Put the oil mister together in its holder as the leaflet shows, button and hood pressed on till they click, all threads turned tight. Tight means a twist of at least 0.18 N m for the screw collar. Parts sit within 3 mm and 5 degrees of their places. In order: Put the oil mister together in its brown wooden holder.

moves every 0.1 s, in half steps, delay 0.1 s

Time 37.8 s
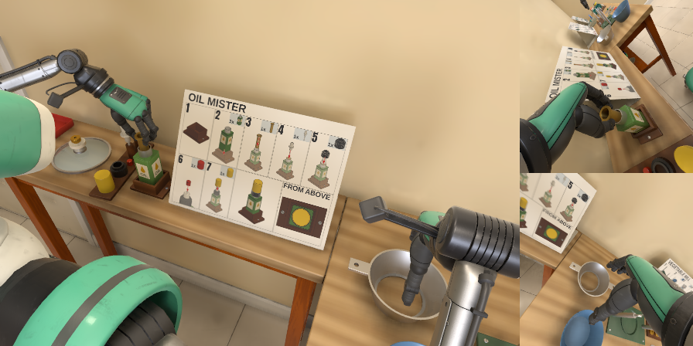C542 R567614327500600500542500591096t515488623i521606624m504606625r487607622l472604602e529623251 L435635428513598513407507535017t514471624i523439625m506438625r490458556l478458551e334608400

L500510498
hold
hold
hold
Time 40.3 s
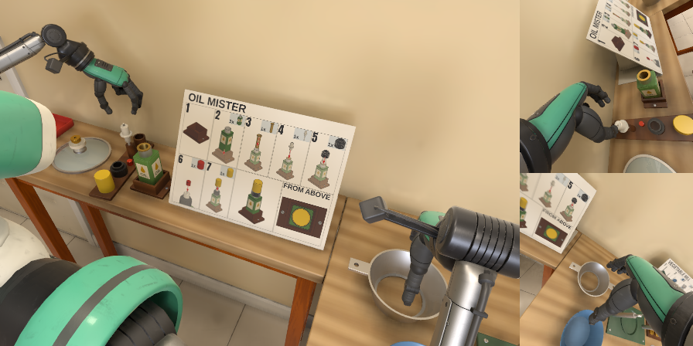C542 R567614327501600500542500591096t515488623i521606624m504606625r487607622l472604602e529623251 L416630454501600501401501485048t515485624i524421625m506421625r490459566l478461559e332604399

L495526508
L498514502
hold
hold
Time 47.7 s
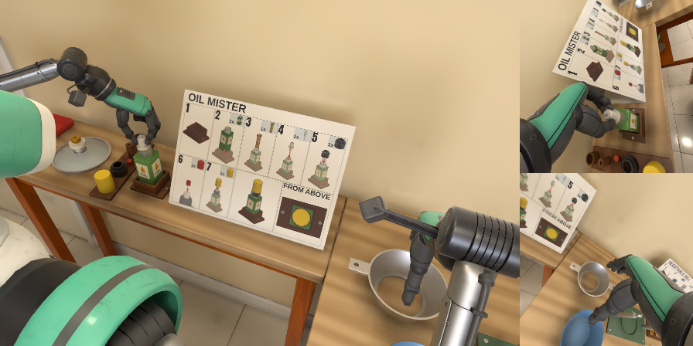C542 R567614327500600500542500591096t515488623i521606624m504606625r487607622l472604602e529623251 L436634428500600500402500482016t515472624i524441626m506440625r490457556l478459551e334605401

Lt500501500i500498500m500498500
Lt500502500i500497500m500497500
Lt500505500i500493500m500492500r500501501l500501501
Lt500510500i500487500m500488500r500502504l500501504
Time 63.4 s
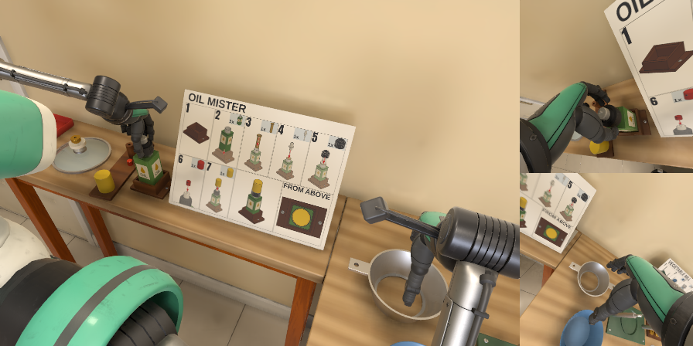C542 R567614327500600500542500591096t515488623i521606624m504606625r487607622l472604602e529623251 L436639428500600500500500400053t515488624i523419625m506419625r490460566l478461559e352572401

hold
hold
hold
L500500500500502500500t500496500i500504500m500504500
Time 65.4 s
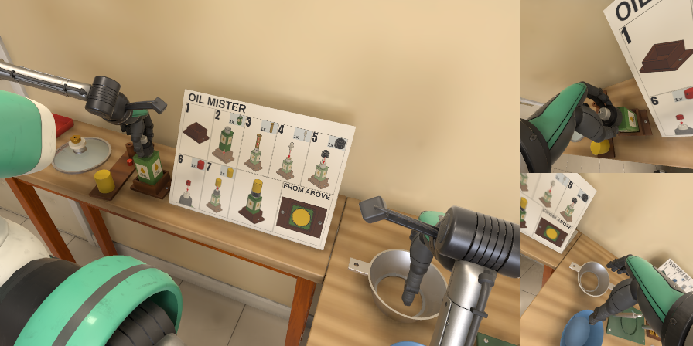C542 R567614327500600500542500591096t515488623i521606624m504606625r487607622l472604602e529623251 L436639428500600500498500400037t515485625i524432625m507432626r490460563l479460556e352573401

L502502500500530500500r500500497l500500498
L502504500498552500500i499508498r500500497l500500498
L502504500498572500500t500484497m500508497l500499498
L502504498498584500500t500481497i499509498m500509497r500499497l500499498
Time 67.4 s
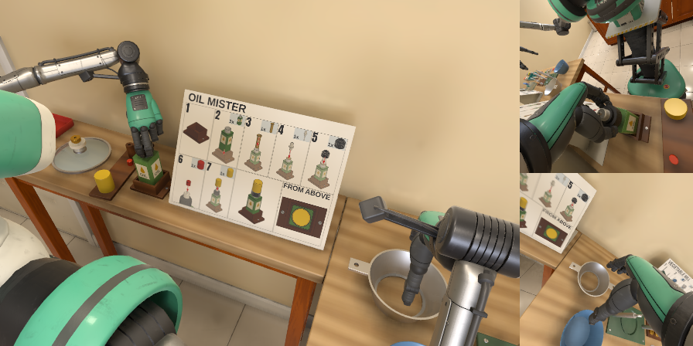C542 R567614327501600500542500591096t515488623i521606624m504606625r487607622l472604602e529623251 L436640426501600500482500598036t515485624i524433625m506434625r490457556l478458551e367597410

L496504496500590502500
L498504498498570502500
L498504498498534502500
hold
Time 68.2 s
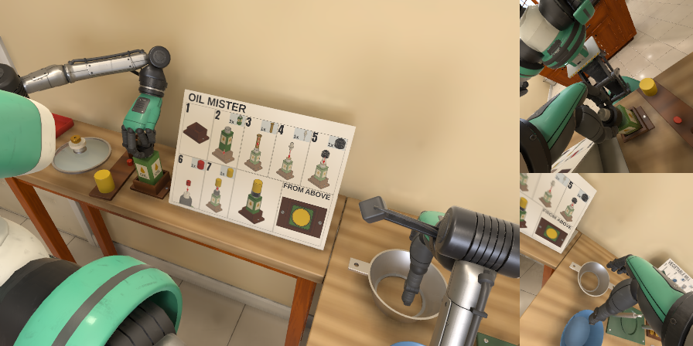C542 R567614327501600500542500591096t515488623i521606624m504606625r487607622l472604602e529623251 L436640426501600500537500593036t515485624i524433625m506434625r490457556l478458551e377592409

L500502502500498502500t500501500i500499500m500499500
L500502502500494502500t500502500i500499500m500499500
L500502502500476502500t500501500i500498500m500498500
L500500502500454500500t500502500i500497500m500497500
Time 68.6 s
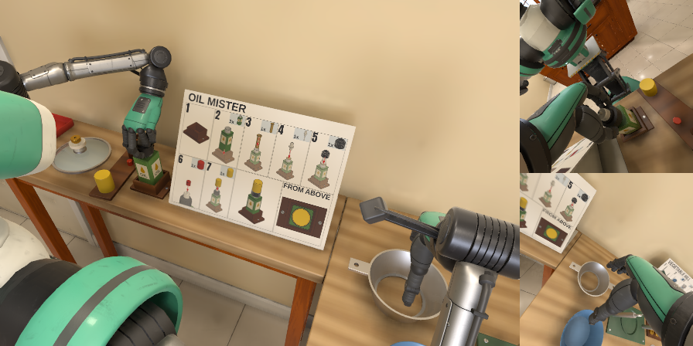C542 R567614327500600500542500591096t515488623i521606624m504606625r487607622l472604602e529623251 L436640426500600500533500594041t515488624i524431625m506432625r490457556l478458551e376592409

L500498500500430500500t500506500i500489500m500487500r500502503l500501503e448500501
L502498500502412500500t500503500r500501503
L502498502502404500500t500499500i500492500r500502506l501502506e418496494
L500498502500402500500t500496500r500501504l500501503
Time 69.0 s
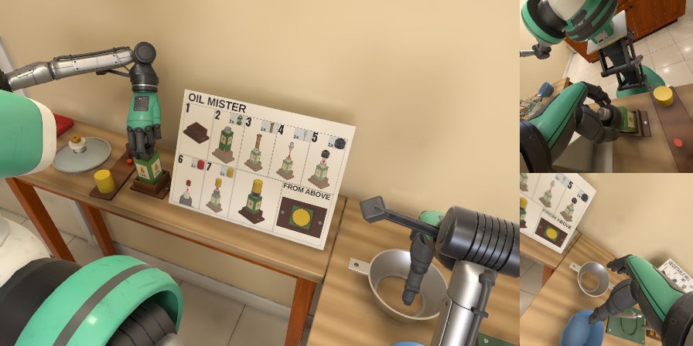C542 R567614327500600500542500591096t515488623i521606624m504606625r487607622l472604602e529623251 L436640427499600501487499599055t515492624i524422625m506421626r490458558l478459553e367592409

L500498500500402498500l500500503e405494481
L500498500502402498500r500500502l500500502
L500498502502402498500r500500502
L500496502502402498500r500500502e427484469
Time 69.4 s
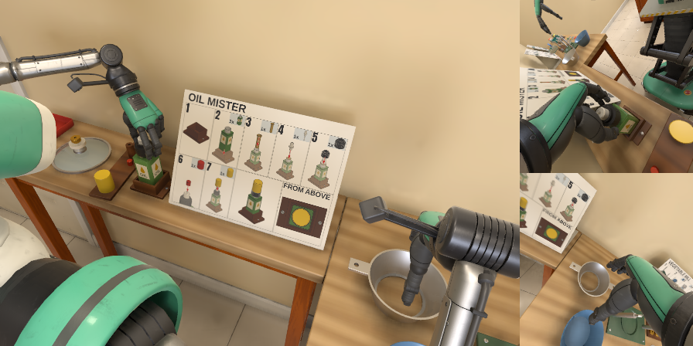C542 R567614327500600500542500591096t515488623i521606624m504606625r487607622l472604602e529623251 L436640427498600501418498558054t516488624i524419625m506419625r490459563l478460558e344591404

L500498502500402500500r500500502l501500501
L500498502502402498500e457470470
L500500502502406498500
L500498500502410500500r500501501l500501501
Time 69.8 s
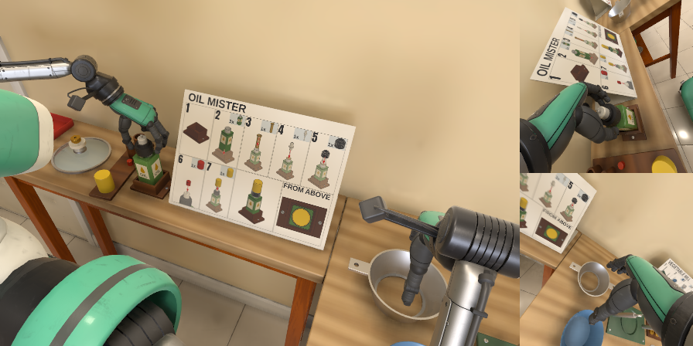C542 R567614327500600500542500591096t515488623i521606624m504606625r487607622l472604602e529623250 L436640428498600500401498488054t516488624i524419625m506419625r490459565l479460559e334585398

L500498500502412500500
L500498502504412500500e516478502
L500498502504408500500
L500498502502404500500
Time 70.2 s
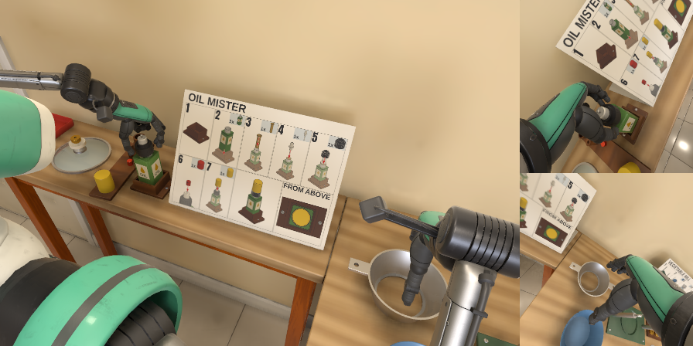C542 R567614327501600500542500591096t515488623i521606624m504606625r487607622l472604602e529623251 L436640428499600499429498429054t516488624i524419625m506419625r490460566l479461560e337580398

L500498502502404502500e571456515
L500498502504402502500
L500496500504426502500
L500498498502468502500
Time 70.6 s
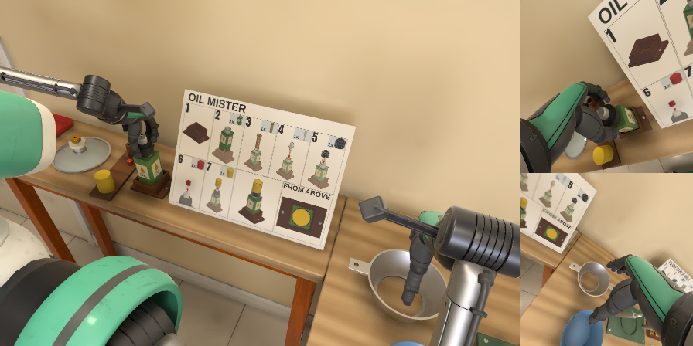C542 R567614327501600500542500591096t515488623i521606624m504606625r487607622l472604602e529623251 L436640428500600499492499400054t516488624i524419625m506419625r490460566l479461560e352573401

hold
hold
L498500500
hold
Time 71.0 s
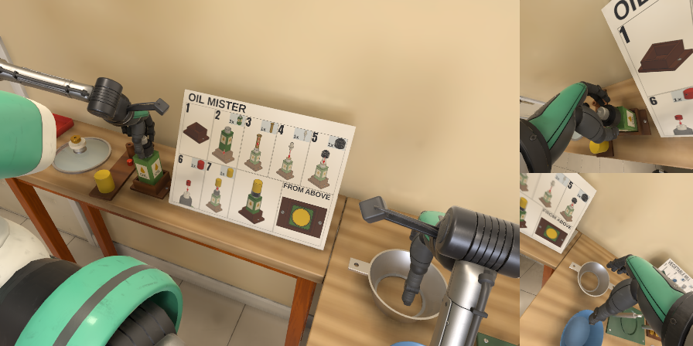C542 R567613327501600500542500591096t515488623i521606624m504606625r487607622l472604602e529623251 L436639428499600500499500400054t516488624i524419625m506419625r490460566l479461560e353573401

hold
L500500500
L500500500500498500500
hold
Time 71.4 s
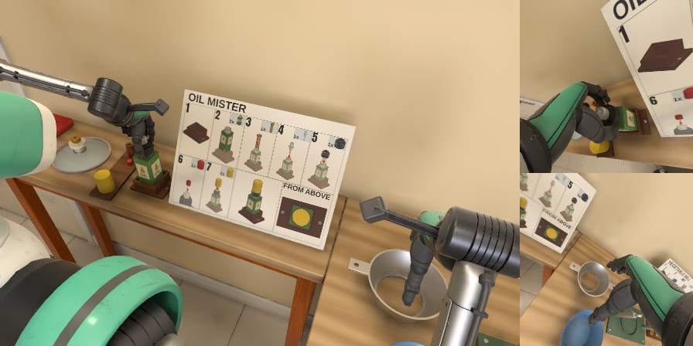C542 R567614327501600500542500591096t515488623i521606624m504606625r487607622l472604602e529623251 L436640428499600500500500400054t516488624i524419625m506419625r490460566l479461560e353573401

L500500500500500500500
hold
Lt499496500i500504500m500504500
Lt499495500i500505500m500505500
L498500500500502500500t500495500i500505500m500505500
Lt500496500i500505500m500505500
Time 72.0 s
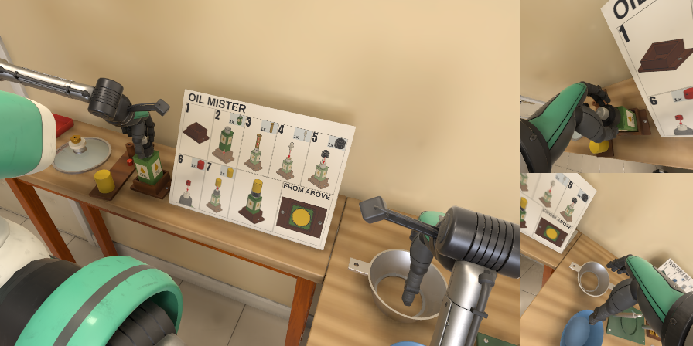C542 R567614327500600500542500591096t515488623i521606624m504606625r487607622l472604602e529623251 L436640428499600500500500400048t515485624i524422625m506422625r490460566l479461560e353573401

L500498500500502500500t500501500i500504500m500505500
Li500504500m500505500
Li500504500m500505500
L500500500i500504500m500505500
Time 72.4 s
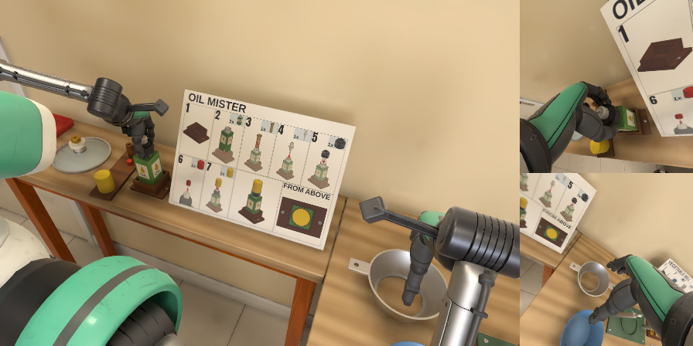C542 R567614327500600500542500591096t515488623i521606624m504606625r487607622l472604602e529623251 L436640428499600500498500400041t515485624i524428625m506429626r490460566l479461560e352573401

Li500504501m501500500
Li500504500
Lt500494500i499501500m500504499
L500500500500502500500t501486498i499504498m499508497r500499498l500499498
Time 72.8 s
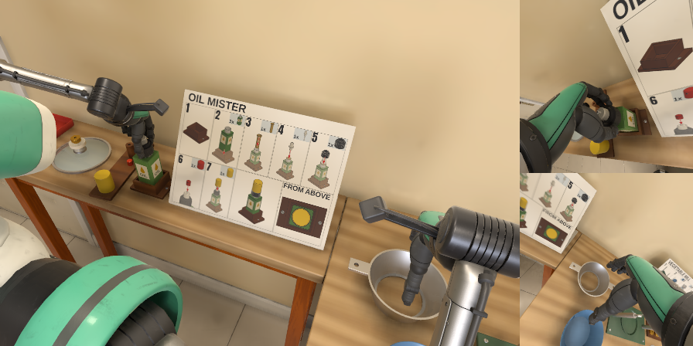C542 R567614327500600500542500591096t515488623i521606624m504606625r487607622l472604602e529623251 L436640428499600500498500400040t515486624i524431626m507429626r490460566l479461560e352573401

Lt501483497i499506498m499509497r500500497l501500497
Lr500500497l501499497
Lt501484498i499508499m500509498r500500497l501499497
Lr500500497
L500500498500506500500i499508498r500500497l500500498
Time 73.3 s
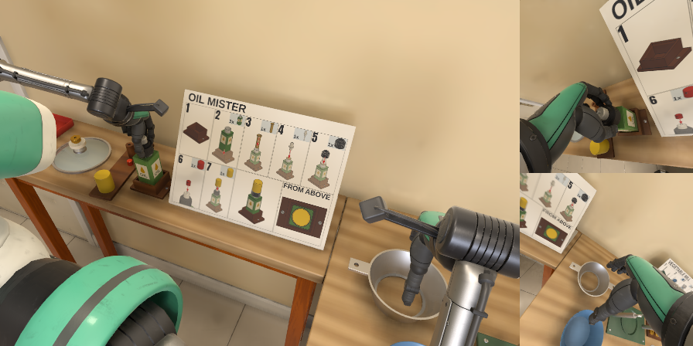C542 R567614327500600500542500591096t515488623i521606624m504606625r487607622l472604602e529623251 L436640428499600500497500400037t515483624i524431625m506431626r490460562l479460556e352573401

L500502498500526500500t500484497m500509497r500500497l500500498
L500504498500552500500
L500504498498578500500t500482497i499508498m500510497r500499497l500499498
L500504498498596500500t501479496i499510498m500511496l500499498
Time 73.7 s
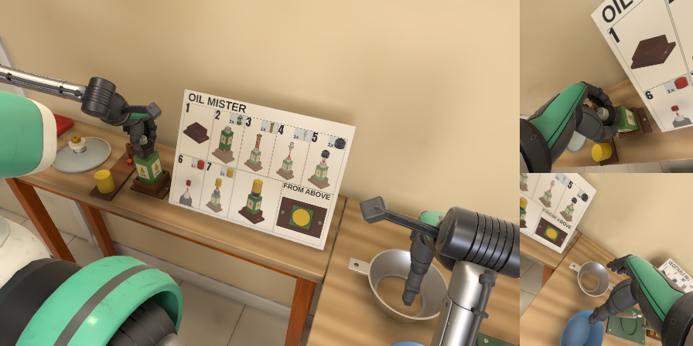C542 R567614327500600500542500591096t515488623i521606624m504606625r487607622l472604602e529623251 L436640428498600500470500404037t515484624i524432625m506431626r490460559l479460553e343577400

L500504496500604500500t501478496
L500504496500606500500r499499499l500499499
L498504496498604500500l500499499
L498504498498604498500
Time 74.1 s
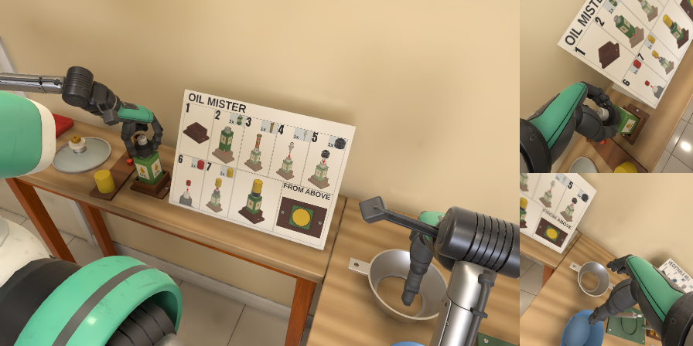C542 R567614327500600500542500591096t515488623i521606624m504606625r487607622l472604602e529623251 L437640427498600501412499452036t515483624i524432625m506431625r490459557l478458551e334586398

L498504498498604498500r500498499
L498504496498604500500
L498504496498604500500
L498504496498606500500
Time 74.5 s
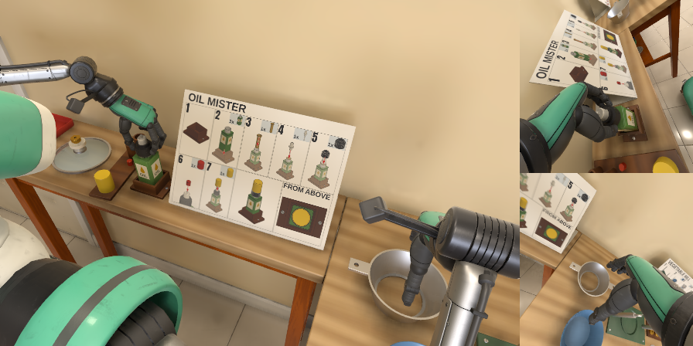C542 R567614327501600500542500591096t515488623i521606624m504606625r487607622l472604602e529623251 L436640427499600503404498526036t515483624i524432625m506431625r490457556l478458551e340593403

L496506496498606500500
L496504498498606500500
L496504498498606502500
L496504498498604502500
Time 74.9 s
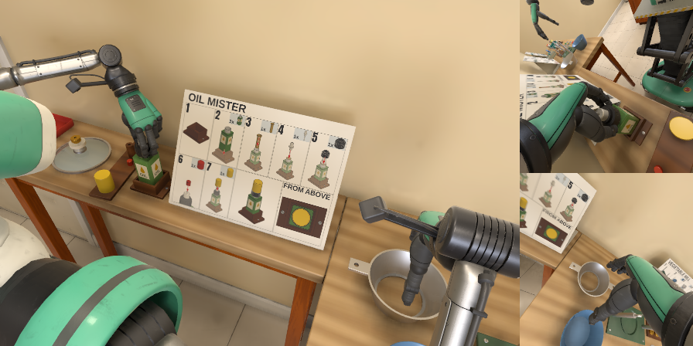C542 R567614327501600500542500591096t515488623i521606624m504606625r487607622l472604602e529623251 L436640426502600502451499587036t515483624i524432625m506431625r490457556l478458551e358597409

L496504498498604502500
L498504498500604502500
L498504498500588502500
L498504498500550502500
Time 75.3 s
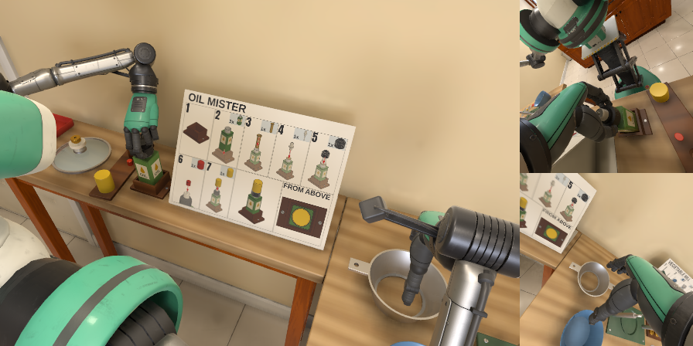C542 R567614327501600500542500591096t515488623i521606624m504606625r487607622l472604602e529623251 L435640426502600501524499597036t515484625i524432625m506432625r490457556l478458551e374597410

hold
hold
hold
L502502500t500487498i499505499m500506498e506478497
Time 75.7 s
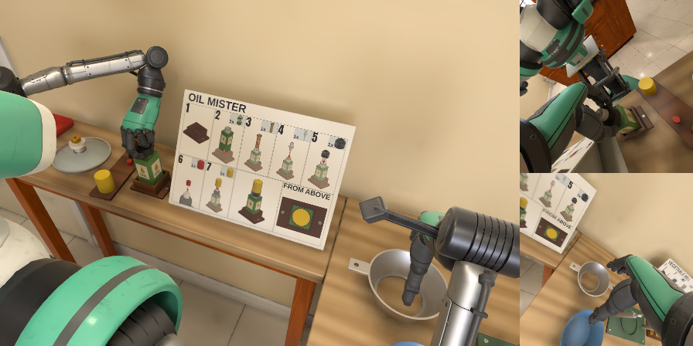C542 R567614327501600500542500591096t515488623i521606624m504606625r487607622l472604602e529623251 L435640426502600501537499593036t515484625i524432625m506432625r490457556l478458551e375595410

Lt500498500i500501500m500501500e506476497
L502502500500498502500t500501500i500499500m500499500
L502502500500494502500t500501500i500498500m500498500e502492498
L502502500500476500500t500501500i500498500m500498500e488490499
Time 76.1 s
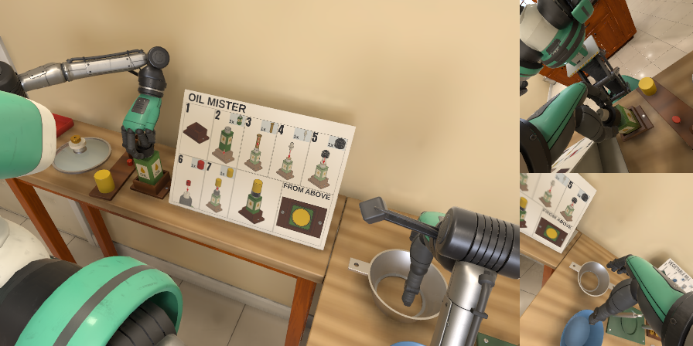C542 R567614327500600500542500591096t515488623i521606624m504606625r487607622l472604602e529623251 L435640426501600500536499593040t515486625i525431626m507431626r490457556l478458551e376592409

L502500500500452500500t500502500i500498500m500497500
L500498500500426500500t500506500i500490500m500490500r500502502l500501502
L500498502500408500500t500504500i499489500m500490500r500501504
L500498502500402500500t500501500i499492500r500502507l501502506
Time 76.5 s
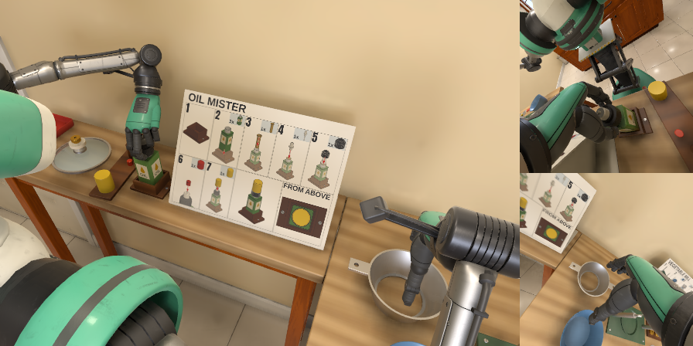C542 R567614327500600500542500591096t515488623i521606624m504606625r487607622l472604602e529623251 L436641426500600501494499600051t515490625i525424626m507423626r490458557l478459552e366592409

L500496502500400500500t500498500l500501503e411498487
L502496502500398500500r500500504l501502503
L502496502500398500500t500498500r500500502l501501503e412488473
L500498502502400498500r500500502
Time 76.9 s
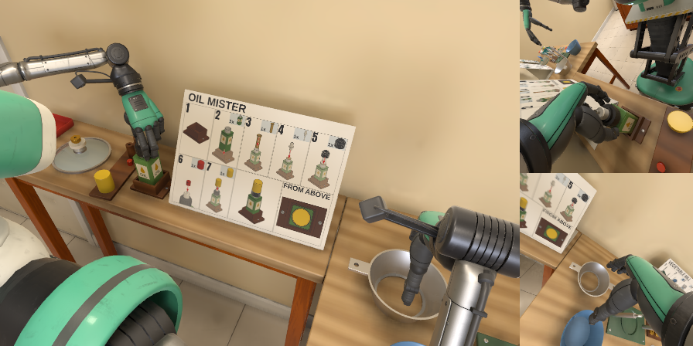C542 R567614327500600500542500591096t515488623i521606624m504606625r487607622l472604602e529623251 L436640427498600501427498568055t515489625i524419626m507419626r490459563l478461556e348591406

L500498502502400498500
L500498502502400498500r500501501l500500501e441478466
L500496502502402498500r500501501l500500501
L500496502502408500500
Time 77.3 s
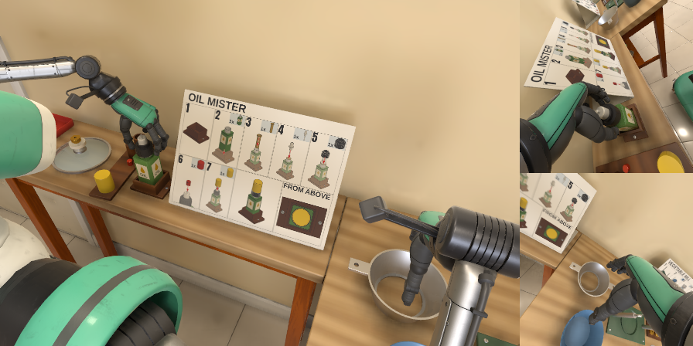C542 R567614327501600500542500591096t515488623i521606624m504606625r487607622l472604602e529623251 L436640428498600500400498500054t515488625i524419626m507419626r490460565l479461559e335587399

L500498502502412500500
L500498502502412500500
L500498502502410500500
L500498502504406500500
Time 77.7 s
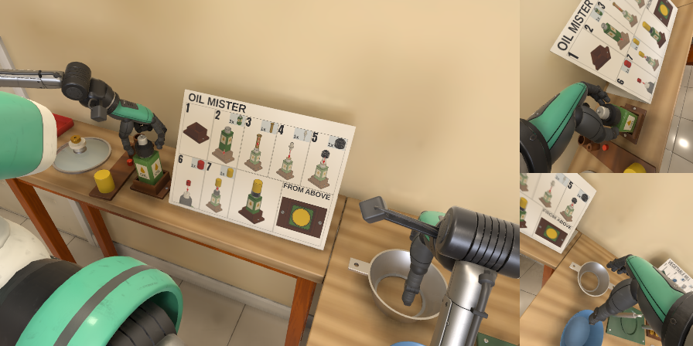C542 R567614327501600500542500591096t515488623i521606624m504606625r487607622l472604602e529623251 L436640428498600499422498438054t515488625i524419626m507419626r490460566l479461559e336580397

L500498502504402500500
L500498502504418500500e563462512
L500498502504458502500
L500496502502488502500
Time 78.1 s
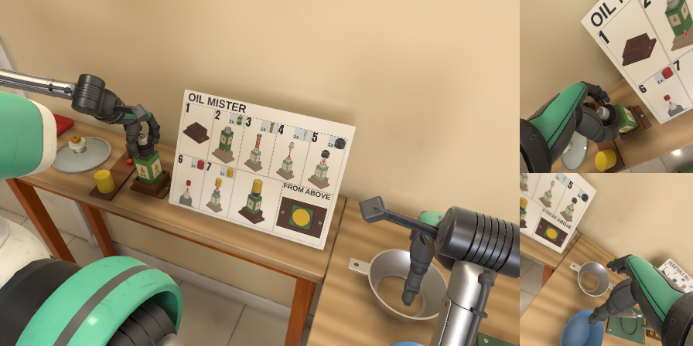C542 R567614327500600500542500591096t515488623i521606624m504606625r487607622l472604602e529623251 L436640428500600499473499404054t515488625i524419626m507419626r490460566l479461559e346574399

hold
hold
hold
Lt500498500i500502500m500503500
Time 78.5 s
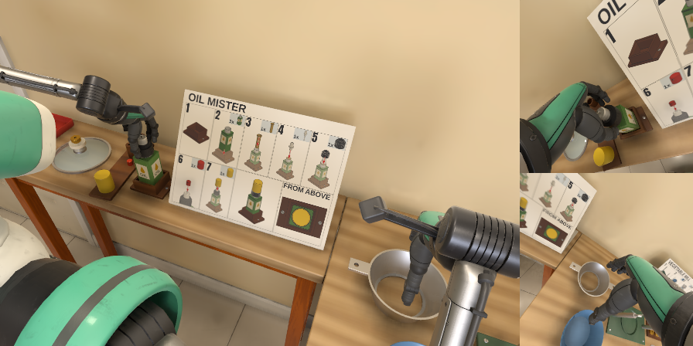C542 R567614327501600500542500591096t515488623i521606624m504606625r487607622l472604602e529623251 L436640428499600499474499403054t515488625i524419626m507419626r490460566l479461559e346574399

L500500498500502500500t500495500i500505500m500505500
Lm500506500
L498500500500502500500t500495500i500505500m500506500
Lt500501500i500506500m500506500
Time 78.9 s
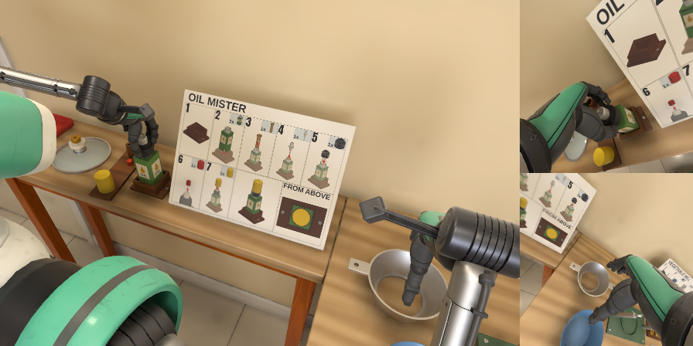C542 R567614327500600500542500591096t515488623i521606624m504606625r487607622l472604602e529623251 L436640428499600499473499404044t516484625i524424626m506425626r490460566l479461559e346574399

Li500506500m500506500
Li500506500m500506500
Li500506500m500506500
Li500506500m500500499
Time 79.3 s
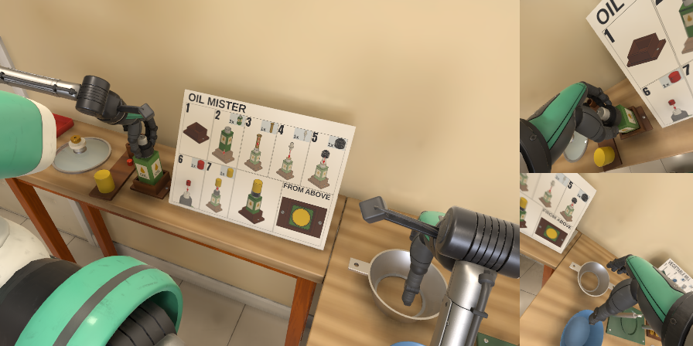C542 R567614327500600500542500591096t515488623i521606624m504606625r487607622l472604602e529623251 L436640428499600500473499404040t515487625i524431626m506431626r490460566l479461559e346574399

Lt500495499i500502499m500502499
L500500498500502500500t500486498i499504498m500505498r500499498l500500499
Lt500482498i499506498m500508498r500500497l501500497
Lt500484498r500500497
Li499508499m499509498r500500497l501499497
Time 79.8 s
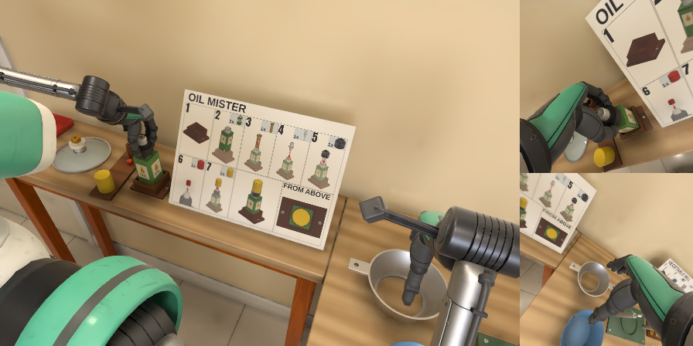C542 R567614327500600500542500591096t515488623i521606624m504606625r487607622l472604602e529623251 L436640428499600500472499404037t515484624i524432625m507432625r490460564l479461557e346574399

Li499509498m499509497r500500497
Lr500500497l500500498
L500500500500514500500r500500497l500500498
L502502500500538500500
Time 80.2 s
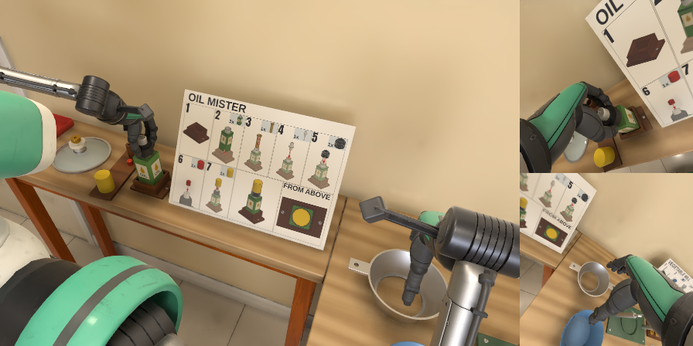C542 R567614327500600500542500591096t515488623i521606624m504606625r487607622l472604602e529623251 L436640428499600500471499404037t515484625i524432626m506432625r490460560l479460555e345575399

L502504498498564500500r500499497l500499498
L500504496498586500500t501483497l500499498
L500504496498598500500t501480497i499510498m500510497
L500504496498604500500t501478495i499511497r500499499l500499499
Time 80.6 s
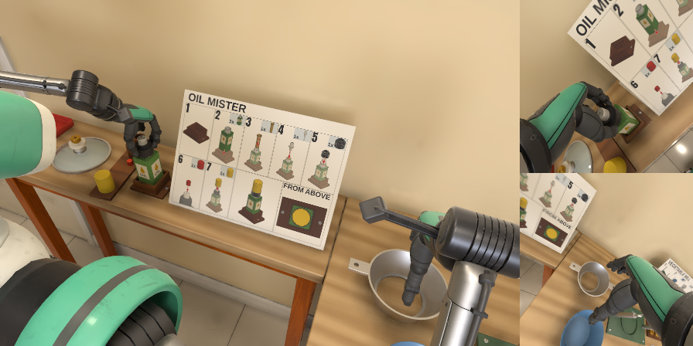C542 R567614327500600500542500591096t515488623i521606624m504606625r487607622l472604602e529623251 L437640428498600500427498432036t515484625i524433625m506432625r490459557l479459552e335582398

L500504496498604498500t501478496
L500504496496604498500m500511496r499499499l500499499
L498504496496604500500r499499499
L498504496496604500500
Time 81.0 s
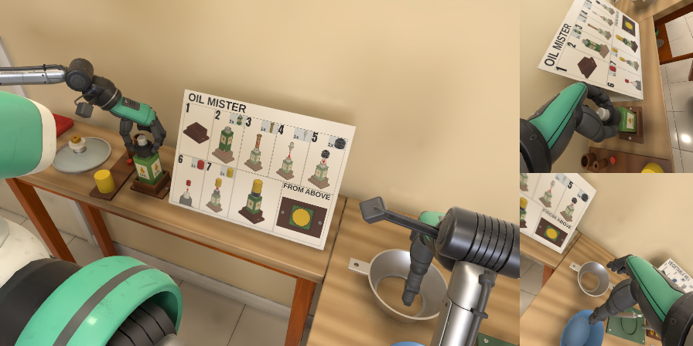C542 R567614327501600500542500591096t515488623i521606624m504606625r487607622l472604602e529623251 L437640427498600500400498502036t515484624i524433625m506432625r490458556l478458551e337590401

L499504494496604498500
L497504494496604500500
L497504494498600500500
L498506496498574500500
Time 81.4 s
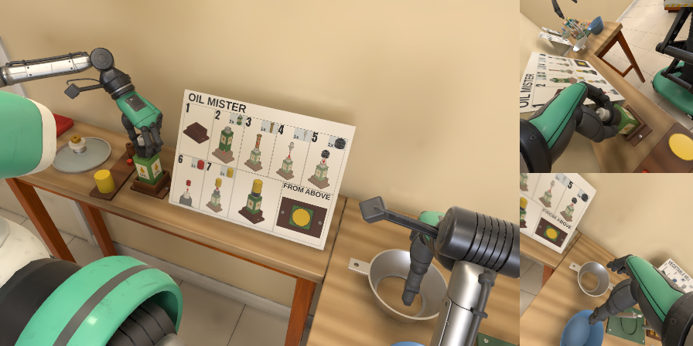C542 R567614327501600500542500591096t515488623i521606624m504606625r487607622l472604602e529623251 L436640427499600501423499564036t515484624i524433625m506432625r490458556l478458551e348594406

L498506496498546502500
L498504496498532502500
L498504498498530502500
L498504498498530502500
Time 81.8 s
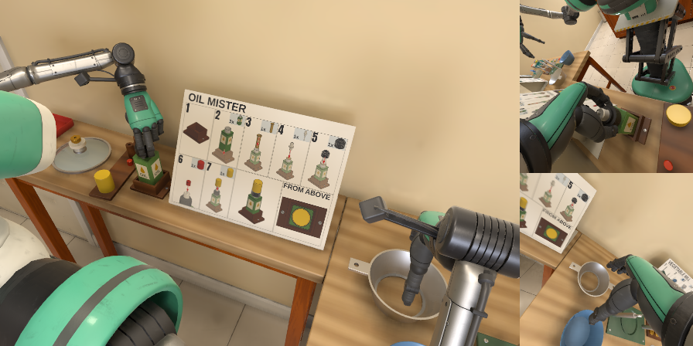C542 R567614327501600500542500591096t515488623i521606624m504606625r487607622l472604602e529623251 L436640426500600501456499590036t515484625i524433625m506433625r490458556l478458551e358596409

L498504496498530502500
L498504496500530502500
L498504498500530502500i498510497m500509497r500499500
L496504498498530502500
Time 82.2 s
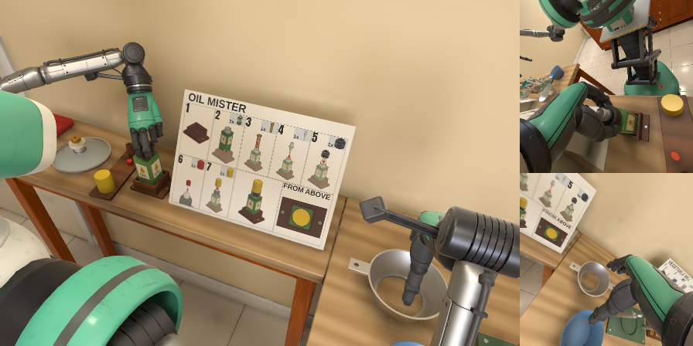C542 R567614327500600500542500591096t515488623i521606624m504606625r487607622l472604602e529623251 L436640426500600501479499598036t518485625i524433625m506433625r490458556l478458551e365597410

L496504498498528502500
L498504496498522502500
L498504498498516502500t495478495
L496504498500512502500
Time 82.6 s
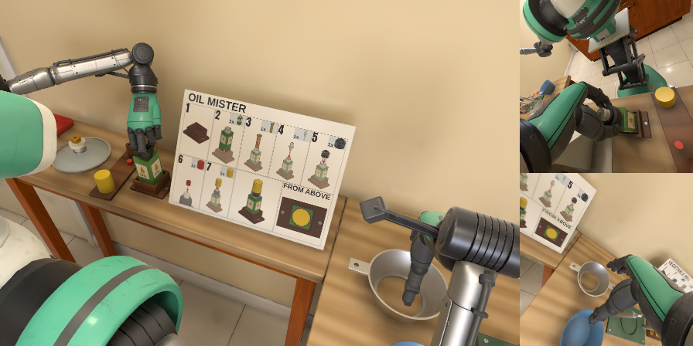C542 R567614327500600500542500591096t515488623i521606624m504606625r487607622l472604602e529623251 L436640426500600500496500600036t520485625i523433625m506434625r490457556l478458551e369597410

L496504498500512502500
L496502498498512502500t493478495
L500500500500496500500
Lt492478496m500507498
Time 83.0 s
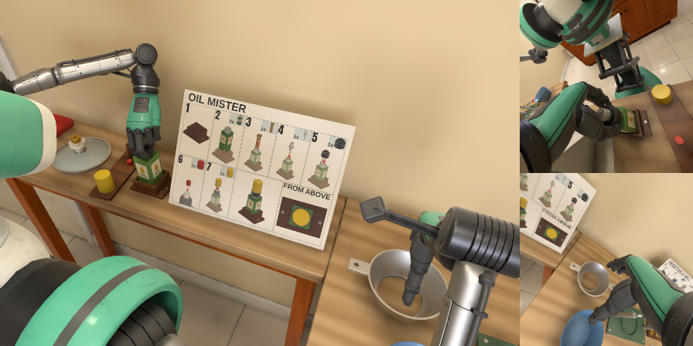C542 R567614327500600500542500591096t515488623i521606624m504606625r487607622l472604602e529623251 L436640426500600500502500600036t520485624i523433625m506434625r490457556l478458551e370597410

hold
hold
Lt493478495m501509497
Lt495487498i500506498m500505498
Lt499498500i500501500m500501500
